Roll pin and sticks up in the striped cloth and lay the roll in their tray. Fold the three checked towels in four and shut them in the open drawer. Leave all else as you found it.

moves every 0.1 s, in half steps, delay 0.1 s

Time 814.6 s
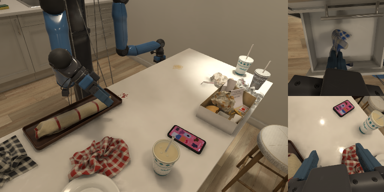C538 R474624394573567490526458413094e411642451 L551709602510599488417502445004e472654576

L521528523502494498500
L519530523502494498500
L519532523502494498500
L519532521502494498500
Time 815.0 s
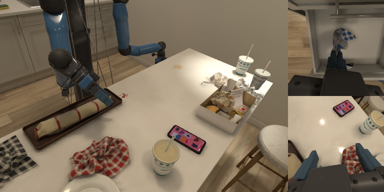C538 R474624394573567490526458413094e411642451 L555716607512599489419503441004e477653578

L521532521502494498500
L519532521502494498500
L519532521502494498500
L519532521504494498500
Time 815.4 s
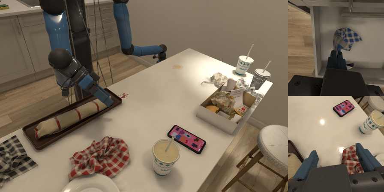C538 R474624394573567490526458413094e411642451 L559724612513599491422505438004e482652581

L519532523504494498500
L517532521502494498500
L519532521502494498500
L519534519502494498500
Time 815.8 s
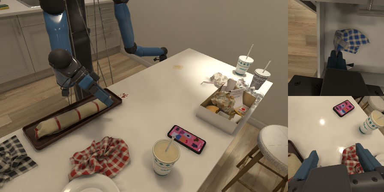C538 R474624394573567490526458413094e411642451 L564731617515599493425507434004e487651584

L519532519502494498500
L517532519502494498500
L513526515502494498500
L509518512
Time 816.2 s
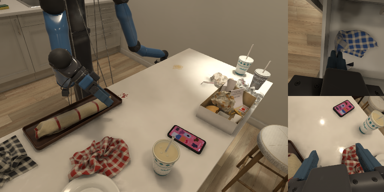C538 R474624394573567490526458413094e411642451 L567738621517598495428508431004e494649588

L504508506
hold
hold
hold
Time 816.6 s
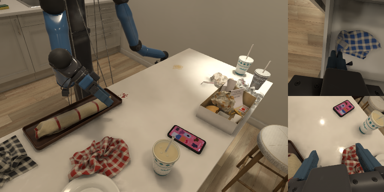C538 R474624394573567490526458413094e411642451 L568739621517598495428509431004e495648589

hold
hold
L496488494
L489476489500502500500
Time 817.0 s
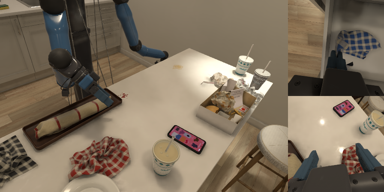C538 R474624394573567490526458413094e411642451 L568738621517598495428509431004e494649588

L481462479498506502500
L477452473498508504500
L476450469498508504500
L474450467496508504500
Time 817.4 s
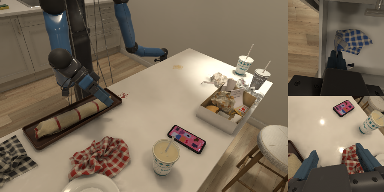C538 R474624394573567490526458413094e411642451 L563729615515599494425507435004e486651583

L474452467496508504500
L474452467498510504500
L472452465498510506500
L472452465498510506500
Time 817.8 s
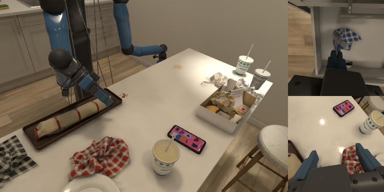C538 R474624394573567490526458413094e411642451 L557718608511599491420504440004e479653579

L472452465498510506500
L472452463498510508500
L472454461498508508500
L472456461498508506500
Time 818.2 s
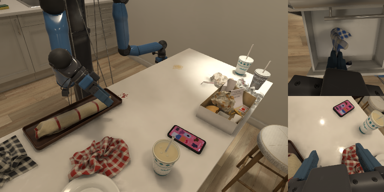C538 R474624394573567490526458413094e411642451 L551707600506599490416499445004e474654576

L470460462498510506500
L468466460498510506500
L468470458498508508500
L466474456498508508500
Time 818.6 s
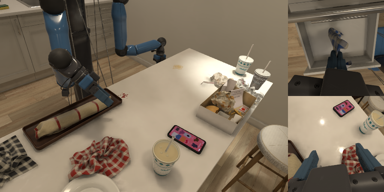C538 R474624394573567490526458413094e411642451 L544699591500599490413495451004e468654574

L463478454498508506500
L461480454496506506500
L461482452496506506500
L461484452498506506500
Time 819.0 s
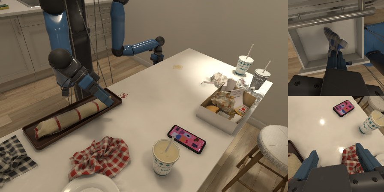C538 R474624394573567490526458413094e411642451 L536695581495599489411491456004e462654572

L468490460498504506500
L476494471498504504500
L487498485
hold
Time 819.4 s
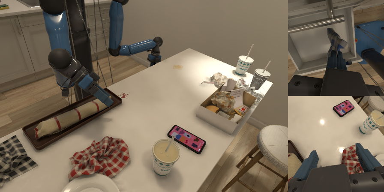C538 R474624394573567490526458413094e411642451 L530693574492599488410488458004e457653572

L500500500
hold
hold
hold
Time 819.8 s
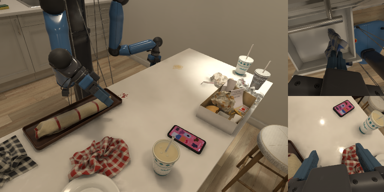C538 R474624394573567490526458413094e411642451 L530693574492599488410488458004e457653572

hold
hold
hold
hold
